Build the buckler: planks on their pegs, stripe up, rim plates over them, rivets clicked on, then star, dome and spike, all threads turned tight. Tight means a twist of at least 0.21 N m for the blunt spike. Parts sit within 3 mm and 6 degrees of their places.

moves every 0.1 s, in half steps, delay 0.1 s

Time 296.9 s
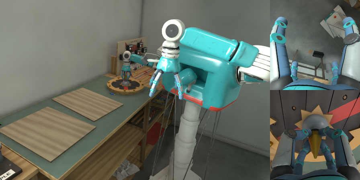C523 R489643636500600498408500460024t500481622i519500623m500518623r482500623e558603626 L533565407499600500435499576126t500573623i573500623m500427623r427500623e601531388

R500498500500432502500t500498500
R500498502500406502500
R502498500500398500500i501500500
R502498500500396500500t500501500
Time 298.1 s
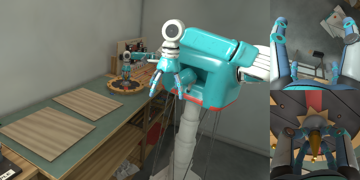C523 R489643636500600498579499439033t500477623i523500623m500523623r477500623e561586634 L533566407499600500435499576126t500573623i573500623m500427623r427500623e601531388

R500496500500396502500e500500500
R502498500500396502500
R502498500500394502500e500502500
R500498502498394502500e500506498
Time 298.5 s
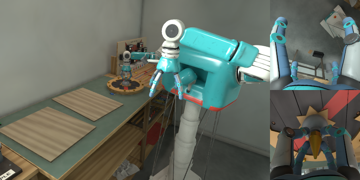C523 R489642636500600498599500512033t500476623i524500623m500523623r477500623e560586635 L533565407499600500435499576126t500573623i573500623m500427623r427500623e601531388

R500498500498396502500e500506498
R500496502500396502500e500504498
R500496500500396502500
R500498500500394500500e498500500
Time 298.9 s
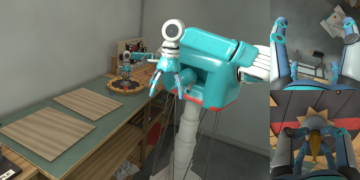C523 R489642636500600498563502578033t500476623i524500623m500523623r477500623e561587634 L533565407499600500435499576126t500573623i573500623m500427623r427500623e601531388

R502498500500394500500e500504498
R500498500500396502500e502504498
R502496502500396502500e502502500
R502498500500396502500
